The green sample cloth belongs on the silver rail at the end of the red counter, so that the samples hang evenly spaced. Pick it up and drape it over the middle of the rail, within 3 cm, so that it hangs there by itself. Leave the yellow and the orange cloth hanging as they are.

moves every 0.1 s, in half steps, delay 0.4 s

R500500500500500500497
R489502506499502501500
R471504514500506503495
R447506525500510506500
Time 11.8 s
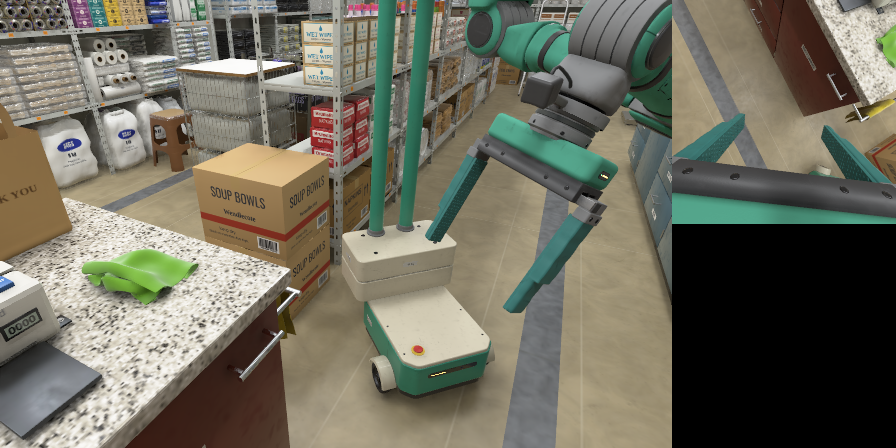C529 R540576350459591492456489589128e639540416

R426508536499514510494
R411512543499516513500
R406514546499518513494
R402512548499518513500
R402512548499518513494
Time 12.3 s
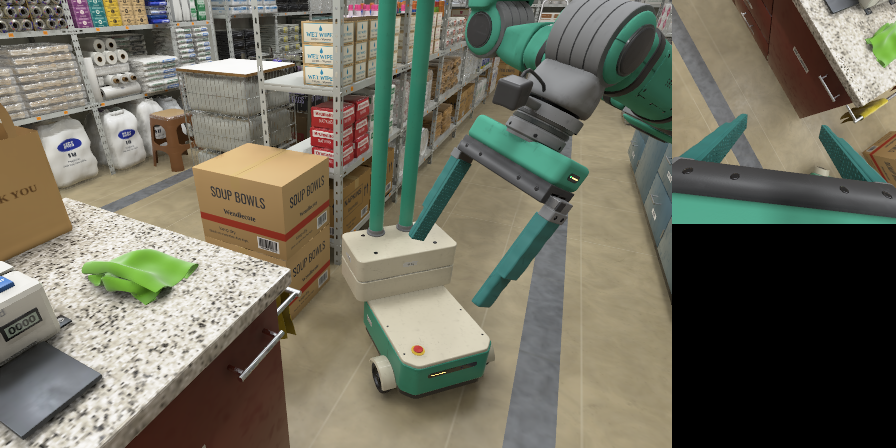C529 R531577354456590494461487591114e636541416

R402514548499518516500
R402512548499516516495e449536499
R404510548498516514500e446536499
R404512548496518516494
R403512547496516516500
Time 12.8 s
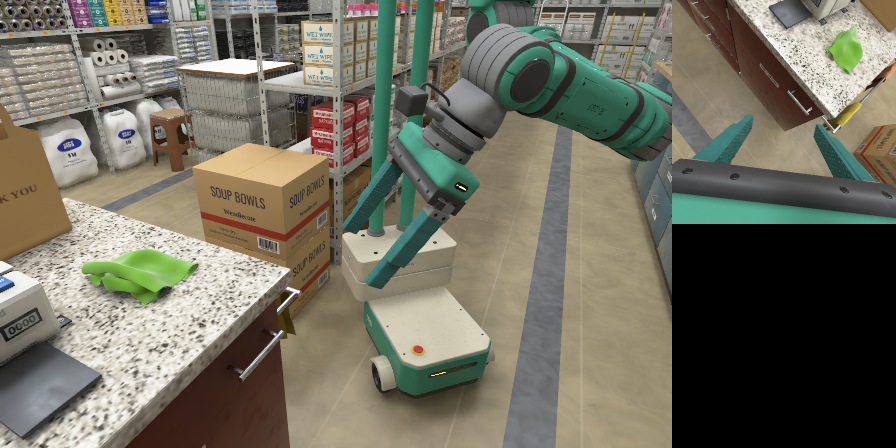C529 R505580367446584501479485597102e625548414

R402512548496516516494
R403510549496516516500
R404510548496514516494
R403512547495514517500
R403512547495516517494
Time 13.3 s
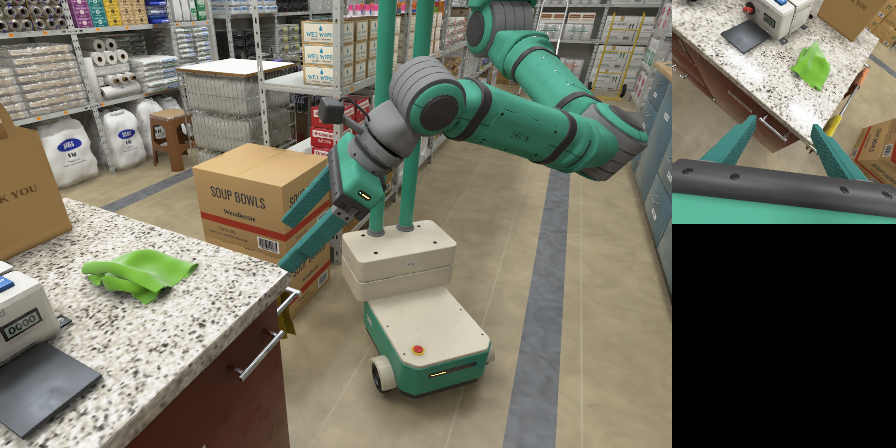C529 R479584380436576509496485599085e610556413

R404510548495514517500
R404510548495514517494
R404512548494514516500
R403512547494512516496
R408518544495510517500
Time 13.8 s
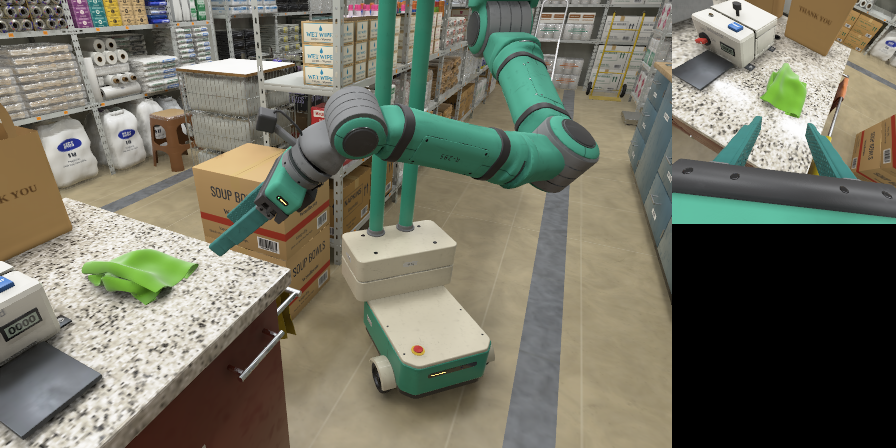C529 R452587393427566517513490599073e594562415

R417528540495510514500
R431538534496506510500
R443548526499504507500
R460548517499500504500
R474540511
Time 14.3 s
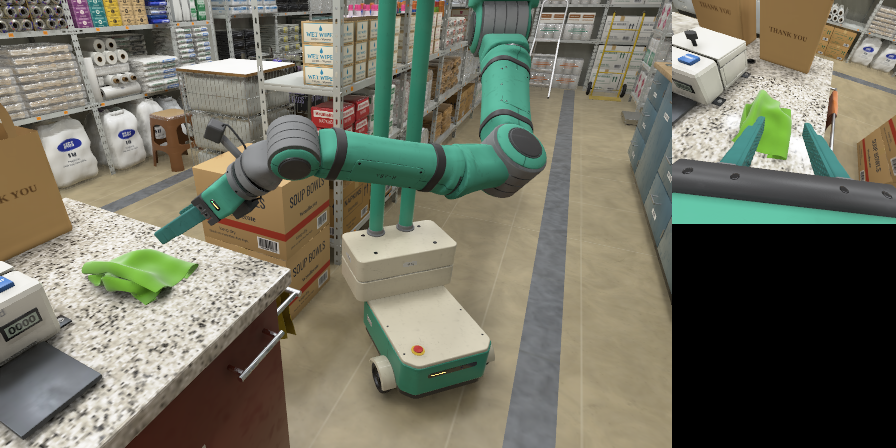C529 R426591406421556523526497596063e575566420

R487524505
R496512502500500500500
R500502500
hold
hold
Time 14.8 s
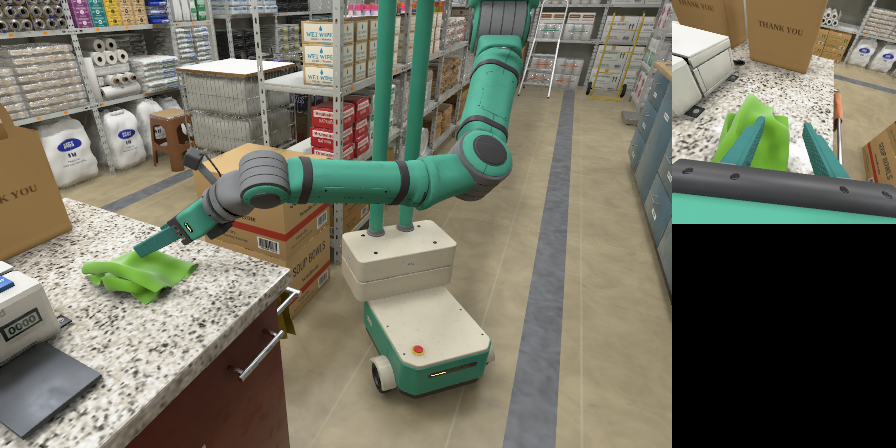C529 R414602412419553524529500596063e564571425

R500502500
R497506500
R497510500e493510507
R497510500
R496510502
R494508500
